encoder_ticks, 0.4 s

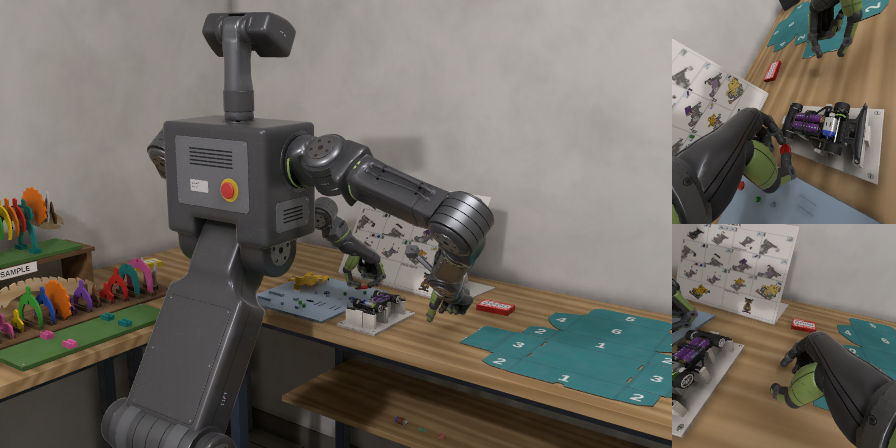R joints -49 75 2 121 -16 -12 114, 341 -309 47, 20 48 -86, 98 -13 15, 17, tips 15 24 124, 15 70 125, 7 44 74, -10 40 66, -21 39 60. L joints 39 14 -71 108 23 -74 31, 371 -89 57, 1 1 -100, -67 74 0, 6, tips 18 -31 107, 19 -60 109, 6 -44 68, -10 -41 61, -21 -40 55. Torso joints 457. Base. Camera -1182 -1092 664, 80 56 -23, 57 -82 0
1494,2905,2071,3424,1863,1914,3341,17,15,24,124,15,70,125,7,44,74,-10,40,66,-21,39,60,2490,2205,1244,3282,2312,1206,2403,6,18,-31,107,19,-60,109,6,-44,68,-10,-41,61,-21,-40,55,457,0,0,2048

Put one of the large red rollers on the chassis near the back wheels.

1495,2906,2070,3425,1863,1912,3341,17,15,24,124,15,70,125,6,43,73,-10,40,66,-21,39,59,2443,2063,1167,3285,2190,1101,2492,0,17,-32,105,19,-55,106,6,-44,67,-10,-42,60,-21,-40,54,457,0,0,2048
